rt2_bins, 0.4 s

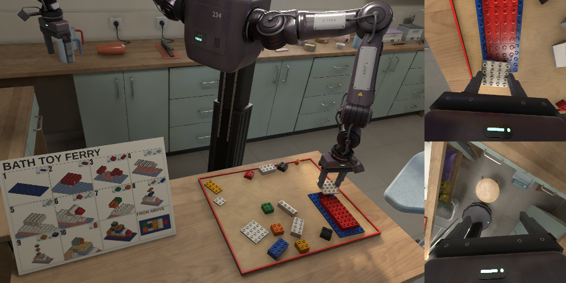R 513 -368 362, 0 0 -100, 0 -100 0, 110. L 127 578 67, 0 -1 -100, 72 -69 0, 57. Base. Camera 1053 685 779, -68 -46 -57, -60 79 8

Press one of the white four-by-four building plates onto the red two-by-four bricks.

0 128 128 128 128 128 128 0 164 159 125 128 128 154 137 128 128 128
